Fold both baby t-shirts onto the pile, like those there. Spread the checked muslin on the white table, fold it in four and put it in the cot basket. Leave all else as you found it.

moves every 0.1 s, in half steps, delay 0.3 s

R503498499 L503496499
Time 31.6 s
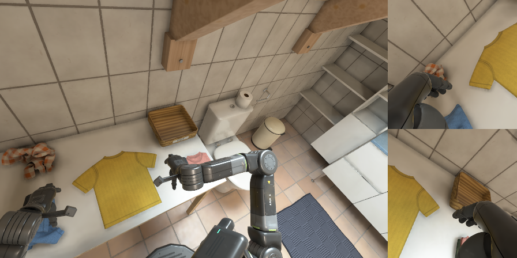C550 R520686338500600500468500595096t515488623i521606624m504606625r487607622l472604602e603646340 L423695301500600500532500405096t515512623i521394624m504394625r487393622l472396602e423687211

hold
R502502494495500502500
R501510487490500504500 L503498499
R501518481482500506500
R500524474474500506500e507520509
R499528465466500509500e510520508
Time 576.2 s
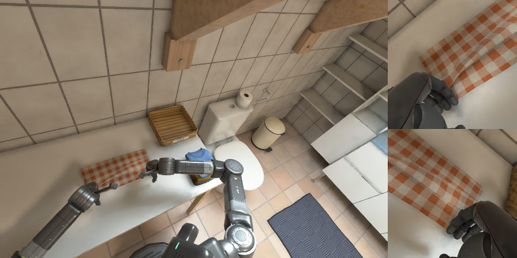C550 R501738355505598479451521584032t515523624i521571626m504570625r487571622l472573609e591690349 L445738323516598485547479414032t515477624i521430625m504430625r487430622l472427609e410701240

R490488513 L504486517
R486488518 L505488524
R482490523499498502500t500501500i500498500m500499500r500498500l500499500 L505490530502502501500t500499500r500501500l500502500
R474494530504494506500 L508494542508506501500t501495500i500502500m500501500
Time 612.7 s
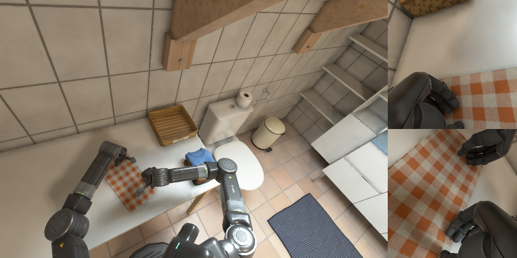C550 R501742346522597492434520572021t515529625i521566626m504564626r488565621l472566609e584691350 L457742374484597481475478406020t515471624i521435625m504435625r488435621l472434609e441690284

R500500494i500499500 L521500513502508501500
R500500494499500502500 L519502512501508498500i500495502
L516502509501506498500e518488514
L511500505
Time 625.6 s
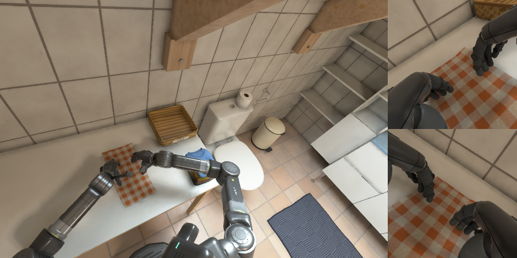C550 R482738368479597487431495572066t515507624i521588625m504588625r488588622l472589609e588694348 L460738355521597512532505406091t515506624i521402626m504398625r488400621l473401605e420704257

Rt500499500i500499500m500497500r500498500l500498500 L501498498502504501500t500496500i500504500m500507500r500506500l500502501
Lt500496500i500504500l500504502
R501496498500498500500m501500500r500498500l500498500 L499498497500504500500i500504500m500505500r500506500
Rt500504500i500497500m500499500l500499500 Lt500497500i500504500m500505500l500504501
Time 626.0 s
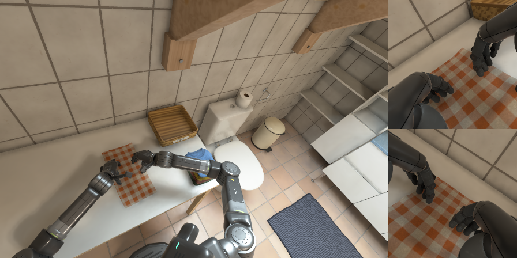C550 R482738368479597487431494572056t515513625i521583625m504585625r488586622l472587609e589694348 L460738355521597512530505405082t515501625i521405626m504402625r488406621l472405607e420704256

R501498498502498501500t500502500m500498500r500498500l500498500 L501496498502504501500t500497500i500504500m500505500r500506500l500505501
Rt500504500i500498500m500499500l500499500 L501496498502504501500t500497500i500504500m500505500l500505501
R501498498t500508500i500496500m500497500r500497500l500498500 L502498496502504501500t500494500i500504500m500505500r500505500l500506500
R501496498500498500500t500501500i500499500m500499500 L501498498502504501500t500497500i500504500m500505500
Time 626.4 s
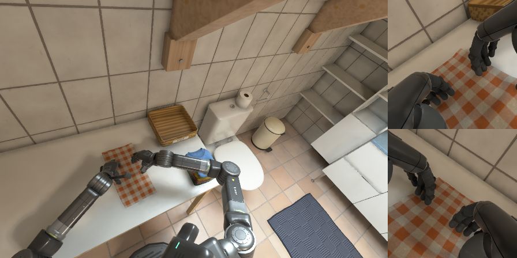C550 R482738368479597487430494571056t515512624i521583625m504584625r488584622l472585609e589694348 L460738355521597512527506404071t515496625i521410626m504410625r488413621l473410609e419704256

Rt500505500i500496500m500497500 L501498498500504500500t500497500i500504500m500505500
Rt500496500i500501500m500499500 L499498497t500497500i500504500m500504500
Rt500497500 Li500504500
Lt500496500
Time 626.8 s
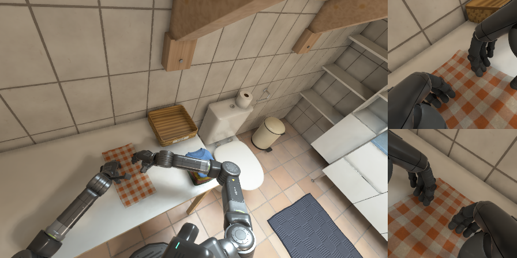C550 R482738368479597487429494570048t515517624i521579625m504581625r488581622l472583609e589694348 L461738355521597512524507403061t515492625i521415626m504416625r488418621l473417609e419704255

Lm500502500
R501500498 L501500498m500501500
R501508498 L502506494
R501516498 L505514493m500499500
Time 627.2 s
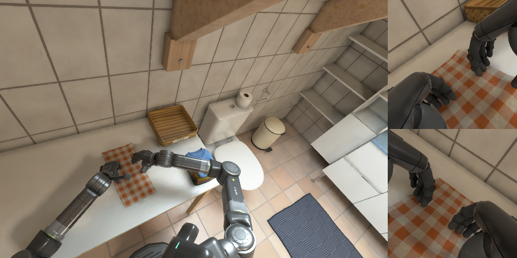C550 R482738368479597487429494570051t515514624i521580625m504580625r488581622l472583609e589694348 L460738355522597512524506403053t515488625i521420626m504419625r488419621l473417609e419703255

R499518497 L502518494
R499516497 L501518498
R499512497 L501512498
R501508498 L501506498
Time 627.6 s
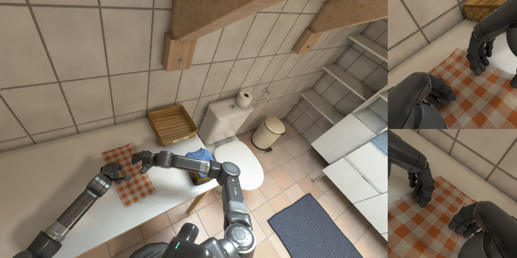C550 R482740368479597487429494570052t515513624i521580625m504580625r488581622l472583609e589695348 L461740354522597511523506403052t515487625i521420626m504420625r488419621l473417609e419704255

hold
Rt500501500r500498500l500498500 L501502498r500503500l500502500
R501500498502498501500t500506500i500497500m500498500r500494500l500494500 L501502498500502500500t500495500i500503500m500502500r500507500l500506500
R501500498503496499500t501511499i500494500m500497500 L501502498499504502500t500490499i500506500m500503500
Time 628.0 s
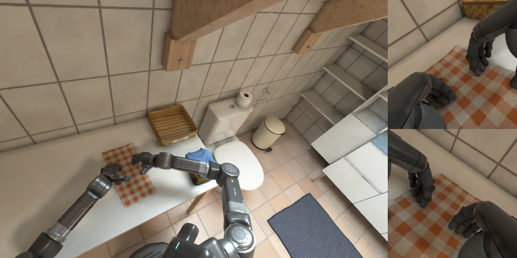C550 R482742368479597487429494570052t515514624i521580625m504580625r488581622l472583609e589696347 L461742354522597512523506403052t515487625i521420626m504419625r488419621l473417609e420705254

R501500498503494499500t501514498i500493499m500496499 L501502498500506504500t501486498i500507499m500504499l500505500
R499500497501494498500t500513498i500493499m500495499r500496499l500497500 Lt500487498i500507499m500505499r500503500l500504500
R499498497501496498500i500494499m500495499r500495500l500495500 L501500498501504503500t500490498i500506499m500505499r500505500l500505500
R501498498503496497500m500496500r500495500l500495500 L501500498499506502500t499495500m500505500r500505500l500505500
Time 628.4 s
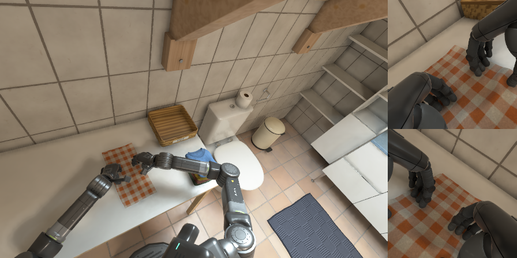C550 R482743368480597488427493568039t516523624i521575625m504577625r488575622l472577609e589696347 L461742354521597511521506402040t516479624i521425625m504422625r488425621l472423609e420705255

R501498498503496497500t500499500i500498500m500497500r500495500l500496500 L501500498498506504500t499499500r500505500l500505500
R502498496503494499500t500498501l500497500 L501498498499504502500t499502500r500504500
R501498498503494499500t500496501i500501501m500499501r500499500l501500500 L502500496501504503500t499504501i500499501r500501500l500500501
R501498498t499493502i500502501r500503500l500503500 L501500498501504503500t499505502r500499500l500497500
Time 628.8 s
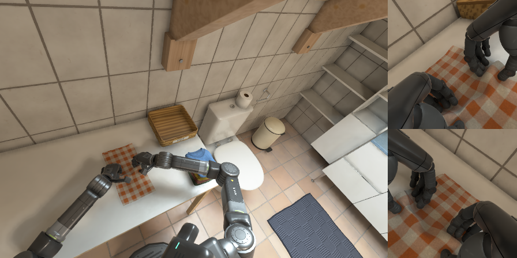C550 R482743368482598489425493565026t516530622i521569624m504573624r488571622l472572609e588696347 L461743354520598510518506402026t516470623i521431624m504428624r488429621l472428609e419705255

R499498497503496499500 L501500498500506504500t500506502i500498501m500500501r500497500l500496500
R500498496503496499500t500498501i500499500m500498500r500501500l500501500 Lt499504501i501500500m500502501r500499500l500499500
R501498498503494499500t500504500i500498500m500499500r500495500l500495500 L502500496499504502500t500498499i500503499m500501500r500505500l500505500
R501500498t500509498i500495499m500498499 L502500496499504502500t499503501i500501500m500501500r500501500l500501500
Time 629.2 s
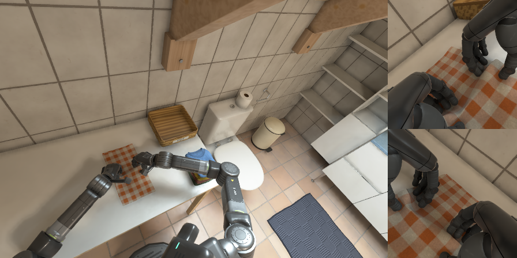C550 R482743368483598489423493563031t515525624i521571625m504572625r488570622l472572609e588695348 L461743354518598510515507401028t516472624i521430625m504429625r488430621l472428609e419704255

R501500498501498498500t500509498i500495499m500498499r500495500l500495500 Lt499505501
Rt500505499i500497500l500497500 Lt499506501
Rt500499500i500500501m500499500 Lt499506501
Rt500497501r500498500
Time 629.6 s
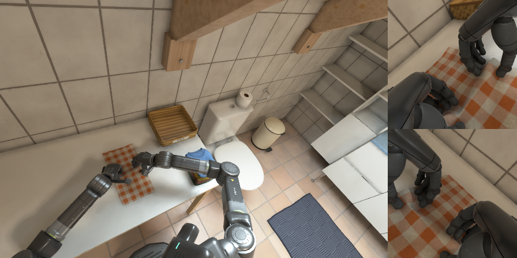C550 R482743367484598490421493560024t515530623i521568625m504570625r488567622l472569609e588695348 L461742354516598509511507401027t516473624i521431625m504430625r488432621l472430609e419704255

Rt500497501l500498500 Lt499505501
Rt500498501m500499501
Rr500498500 Lt498504500
Lt499501500r500502500l500502500
R498498499t500498500r500501500l500501500 L501502498t500495499i500503499m500501499r500506500l500506500
Rm500499500r500503500l500503500 L500502500t500498500i500503500m500503500r500502500l500503500
Rt500498501m500498500r500504500l500504500 Lt500497500i500502500m500501500r500504500l500504500
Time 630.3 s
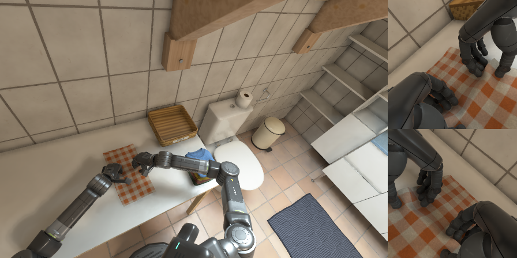C550 R482743367484598490420493560022t515530624i521567626m504568625r488563622l472565609e588695348 L461742354516598508511507401031t515476625i521430625m504430625r488430621l472428609e419703255

R500498500502498501500t500500501i500498500m500497500r500501500l501501500 L500502500502502501500t500494499i500503500m500502500
Rt500503500i500497500m500499500r500496500l501496500 Lt500488497i500506498m500503499r500503500l500503500
R500500500t500509498i500494499m500498499r500494500l500494500 L500502500499500502500t500488497m500504499r500503500
R498500499501500498500t500514496i500492498m500496499r500495500l500495500 L500502500499500502500t500491498i500505499l500502500
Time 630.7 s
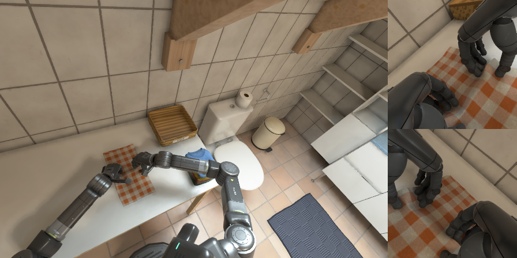C550 R482743367484598490420493560023t515529624i521567626m504567625r488566622l472568609e588695348 L461742354516598508511507401027t516474624i521433625m504432625r488434621l472433609e419703255

R498500499503498499500l500497500 L500500500499502502500m500502500r500502500
R498498499503498499500i500495499r500498500 L500500500i500502500m500502500r500502500l501502500
R500498500503498499500i500496499m500498500r500498500l500498500 L500500500501502503500t500497500i500502500m500503500r500503500l501502500
Rt500503499 L500500500501502503500i500502500l500503500
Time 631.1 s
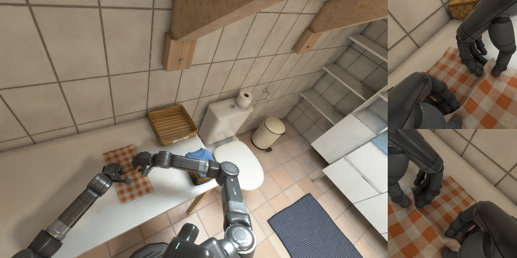C550 R482743368485598491420493559012t516536623i521562625m504564625r488561622l472562609e587695348 L461743354515599508510507401011t516463622i521439624m504435624r488437621l472435609e419703256

R500498500501498498500i499496499r500498500 L500500500499502502500t500497500i500502500r500503500
R498498499503496499500m500499500l500499500 L500500500499502502500t500496499i500503499m500503499r500503500l500503500
R498498499503496497500t500504499 L500500500499504502500
R500500500503496497500i500496499m500499500l500499500 L500500500500504504500t500496499i500503500m500504500r500502500
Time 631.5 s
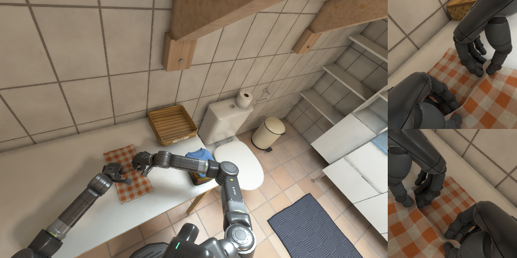C550 R482743368485599492419493558004t516541621i521559624m504561624r488558622l472560609e587695348 L461743355514599508508507401007t516461622i521441624m504437625r488439621l473438609e419703256

Rr500499500 L500500500500504504500
R500498500503496499500t500504499i500495499m500498500l500499500 Lr500502500l500501500
R498498499503496499500l500499500 L500500500499502502500t500495499i500504499m500504499r500502500l500502500
Rr500499500l500499500 L498500499499502502500r500503500
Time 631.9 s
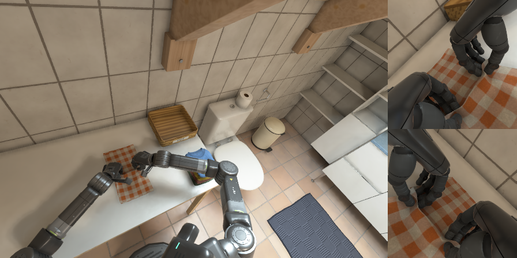C550 R481743368487599494417493555003t516541621i521558625m504560624r488557622l472559609e586694348 L461743355512599508505507400005t517460622i521442624m504438625r488442622l473441609e420702257

Rt500505498i500495498m500498499l500499500 Lt499494498i500504499
Rr500499500l500499500 Li499505499m500504499l500501500
R501500498 Lt499493498l500501500
Rt500505499
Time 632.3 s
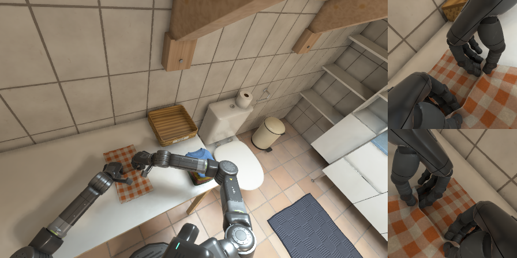C550 R481743368488599495416493554002t516541622i521558625m504559625r488556622l472558609e586694349 L461743355510599507504507400004t517460623i521443624m504439625r488444622l472442609e420702257

Lm500504498r500502500l500501500
R501498498501500498500 Lt500492497i500505498m500505498l500501500
Rr500499500 Li500506498
R501500498t500505498l500499500 Ll500501500
Ri500494498
hold
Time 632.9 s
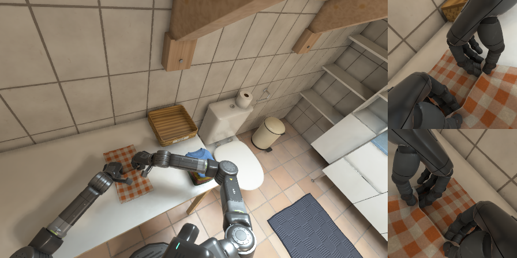C550 R481743368488599495416493554001t517542622i521558625m504559624r488555622l472557609e586694349 L461743355510599508503507400004t517460623i521443625m504440625r488445622l472444609e420702257

hold
Ri499494499
R501498498 L499500497
R501494498 L501494498
R500488500t500506498m500498500 L499488497
R500482500 L500482500
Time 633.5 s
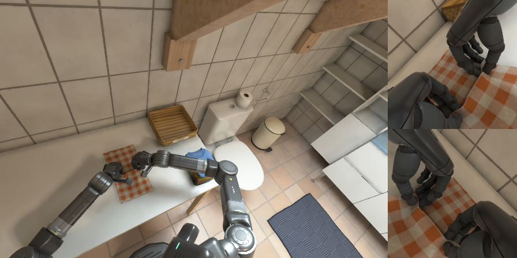C550 R481743368489599495416493554001t517542622i521558625m504559624r488554622l472556609e586694349 L461743355510599507503507400002t517460623i521443625m504442624r488446622l472445609e420702257

R501478498m500498500r500499500e502484505 L500478500
R502476496i500494498l500499500 L501476498
R501474498m500498499 L502474496
R501472498 L502474496e493482506
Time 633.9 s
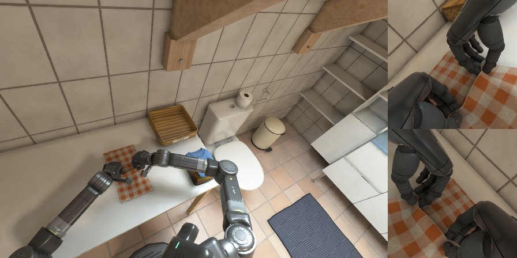C550 R481741368489599495416493554000t517542622i521557625m504558624r488554622l472556609e586693349 L461741355510599507504507400000t517459622i521444625m504443624r488446622l472445609e419702258

R501472498t500507498 L501472498
R501470498 L498468499
R501466498 L499466497
R502464496r500499500 L501466498501502503500
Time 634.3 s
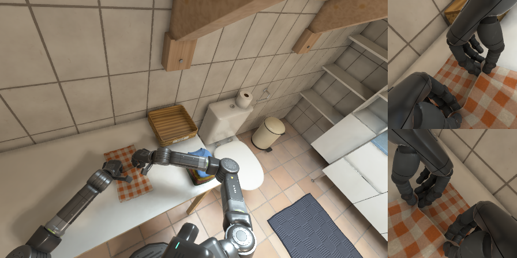C550 R481736368489599495416493554000t517542622i521557625m504557624r488553622l472555609e586690350 L461736355510599507504507400000t517459622i521444625m504443624r488446622l472445609e418699258

R502464496502498501500 L501464498
R502464496 L501464498
R502462496503498499500 L501462498501500503500
R502462496 L502462496501502503500
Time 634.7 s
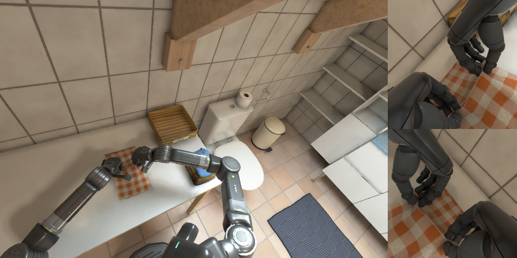C550 R481730368489599495416493554000t517542622i521557625m504558624r488553622l472555609e586687351 L461730355510599508503507400000t517459622i521444625m504443624r488446622l472445609e417696259

R502462496503498499500 L502462496
R502460496 L502460496
R502460496502498501500 L502460496501502503500
R502460496 L502460496
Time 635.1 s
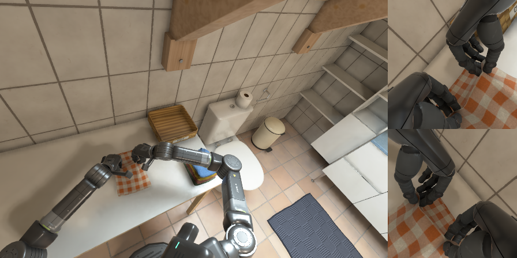C550 R482723368489599496415492553000t517542622i521557625m504558624r488553622l472555609e586684351 L461723355508599508502508400000t517459622i521444625m504443624r488446622l472445609e417693260

R502462496503500499500e498476504 L502462496
R502462496503500499500 L502464496501500503500
R502462496 L502462496
R502464494502498501500 L502464496
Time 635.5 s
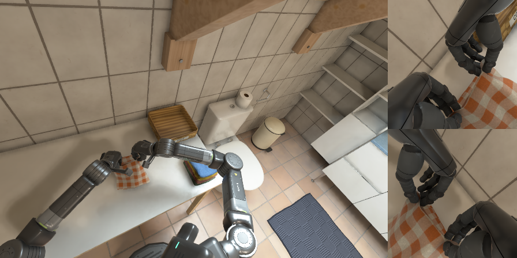C550 R482715367489599498415492552000t517542622i521557625m504558624r488553622l472555609e586681352 L461715355507599509501509400000t517459622i521444625m504443624r488446622l472445609e416689262

R502466496 L502466496500502500500
R502468496l501499500 L502468496
R502470496503500499500 L502470496501502503500
R502472496 L502472496
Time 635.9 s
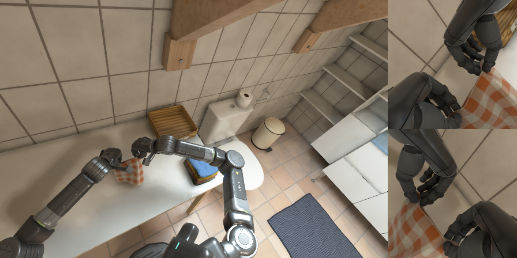C550 R482708367489599499415491551000t517542622i521557625m504558624r488553622l472555609e586677353 L461708354506599509501509400000t517459622i521444625m504443624r488446622l472445609e416685263

R502478496 L502476496
R501486498500498500500
R501494498
hold
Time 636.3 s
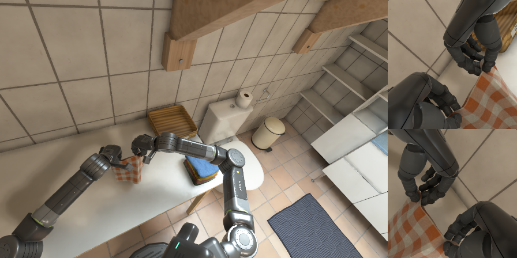C550 R482702367489599500414491551000t517542622i521557625m504558624r488553622l473554609e585674353 L461702354505599510500510400000t517459622i521444625m504443624r488446622l472445609e416682264

hold
hold
hold
hold
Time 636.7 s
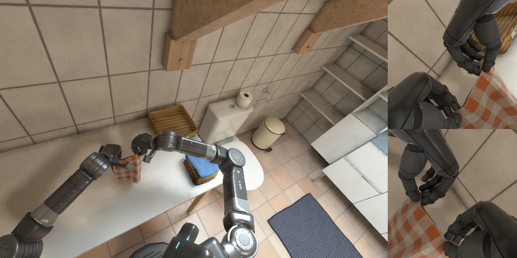C550 R482700367489599500414491550000t517542622i521557625m504558624r488553622l473554609e585673353 L461701354505599509499509400000t517459622i521444625m504443624r488446622l472445609e416682264

hold
hold
hold
hold
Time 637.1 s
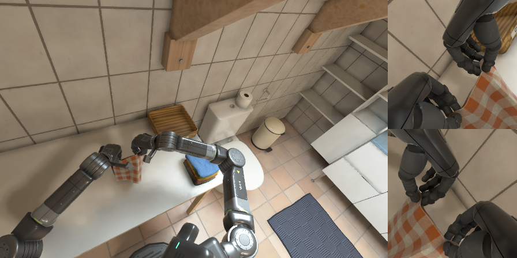C550 R482700367489599500414491550000t517542622i521557625m504558624r488553622l473554609e585673353 L461701354505599509499509400000t517459622i521444625m504443624r488446622l472445609e416682264

hold
hold
hold
hold
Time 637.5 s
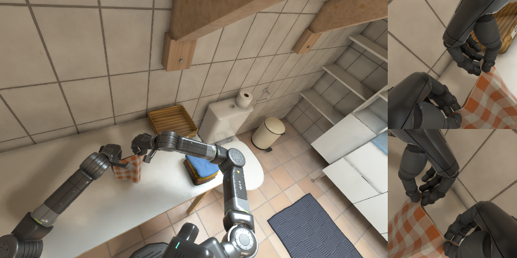C550 R482700367489599500414491550000t517542622i521557625m504558624r488553622l473554609e585673353 L461701354505599509499509400000t517459622i521444625m504443624r488446622l472445609e416682264

hold
hold
hold
hold
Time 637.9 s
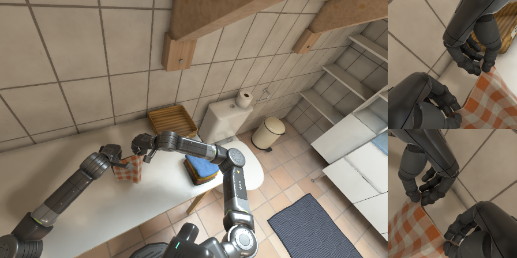C550 R482700367489599500414491550000t517542622i521557625m504558624r488553622l473554609e585673353 L461701354505599509499509400000t517459622i521444625m504443624r488446622l472445609e416682264

hold
hold
hold
hold
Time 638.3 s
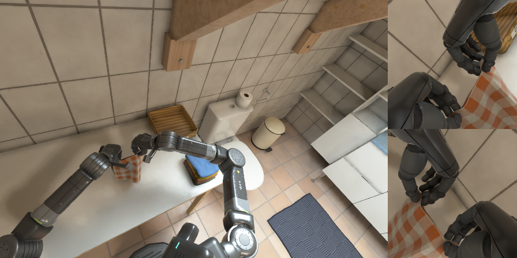C550 R482700367489599500414491550000t517542622i521557625m504558624r488553622l473554609e585673353 L461701354505599509499509400000t517459622i521444625m504443624r488446622l472445609e416682264

hold
hold
hold
hold
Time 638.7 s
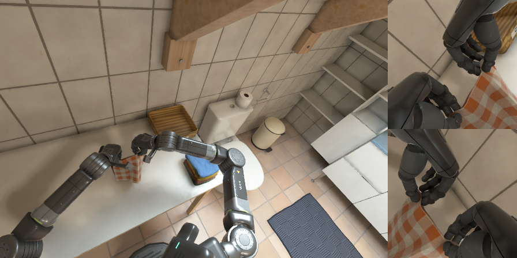C550 R482700367489599500414491550000t517542622i521557625m504558624r488553622l473554609e585673353 L461701354505599509499509400000t517459622i521444625m504443624r488446622l472445609e416682264

hold
R501502498 L501502498
R501506498 L501506498
R501510498 L500510500
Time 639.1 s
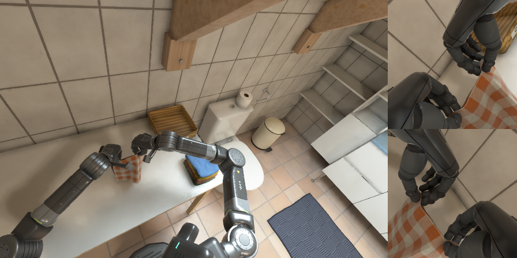C550 R482700367489599500414491550000t517542622i521557625m504558624r488553622l473554609e585673353 L461701354505599509499509400000t517459622i521444625m504443624r488446622l472445609e416682264

R500512500 L498512499
R500514500 L498514499
R500514500 L497514501
R500516500 L497516503
